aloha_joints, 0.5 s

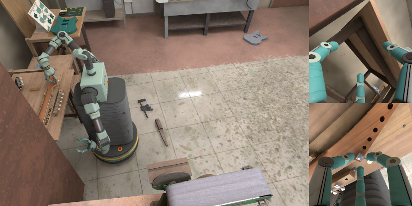R joints 128 36 -126 110 -89 88 8, 450 -206 931, -3 -4 -100, -90 -43 4, 32, tips 0 -24 146, 21 12 146, -21 12 147. L joints -15 34 -59 62 -72 -139 26, 226 320 629, 82 -1 57, -56 -6 82, 104, tips 0 60 146, 52 -30 147, -52 -30 147. Torso joints 244. Base. Camera -398 1419 2339, -4 -66 -75, -100 9 -3
[-0.254, 0.597, -1.035, 1.087, -1.263, -2.422, 0.461, 0.73, 0.000, 0.060, 0.146, 0.052, -0.030, 0.147, -0.052, -0.030, 0.147, 2.236, 0.632, -2.199, 1.912, -1.562, 1.530, 0.141, 0.23, 0.000, -0.024, 0.146, 0.021, 0.012, 0.146, -0.021, 0.012, 0.147, 0.244, 0.000, 0.000, 0.000]

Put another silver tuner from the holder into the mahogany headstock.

[-0.254, 0.598, -1.035, 1.087, -1.263, -2.421, 0.461, 0.74, 0.000, 0.060, 0.146, 0.052, -0.030, 0.147, -0.052, -0.030, 0.147, 2.235, 0.515, -2.077, 2.000, -1.515, 1.492, 0.590, 0.23, 0.000, -0.024, 0.147, 0.021, 0.012, 0.147, -0.021, 0.012, 0.147, 0.244, 0.000, 0.000, 0.000]
